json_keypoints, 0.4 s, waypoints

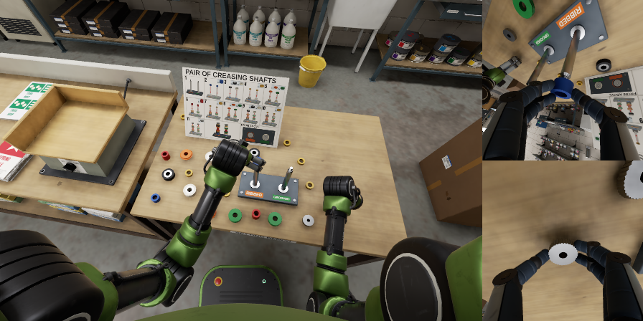R 398 -378 33, 19 -4 -98, 26 97 1, 35, tips 0 -27 145, 12 25 146, -12 25 146. L 491 -53 221, 25 -55 -80, 76 62 -19, 21, tips 0 20 144, 12 -19 146, -12 -17 146. Base. Head 0 58. Camera 101 -1 857, 52 0 -85, 0 -100 0
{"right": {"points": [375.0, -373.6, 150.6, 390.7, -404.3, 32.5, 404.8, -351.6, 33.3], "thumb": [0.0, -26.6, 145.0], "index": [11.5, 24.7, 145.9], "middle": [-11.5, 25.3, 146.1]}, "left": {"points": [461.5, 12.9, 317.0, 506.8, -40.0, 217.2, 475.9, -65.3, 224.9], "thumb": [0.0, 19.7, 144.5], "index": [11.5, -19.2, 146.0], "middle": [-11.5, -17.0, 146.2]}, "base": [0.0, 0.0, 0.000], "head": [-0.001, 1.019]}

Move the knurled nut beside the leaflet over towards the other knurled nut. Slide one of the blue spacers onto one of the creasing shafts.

{"right": {"points": [374.5, -373.8, 137.0, 392.0, -398.5, 19.0, 402.8, -358.0, 19.6], "thumb": [0.0, -27.8, 145.0], "index": [11.5, 25.7, 146.0], "middle": [-11.5, 26.4, 146.1]}, "left": {"points": [460.9, 14.9, 269.7, 500.6, -44.5, 172.5, 481.1, -60.4, 177.6], "thumb": [0.0, 6.6, 140.5], "index": [11.5, -3.9, 140.8], "middle": [-11.5, -7.2, 142.9]}, "base": [-0.1, 0.0, 0.000]}
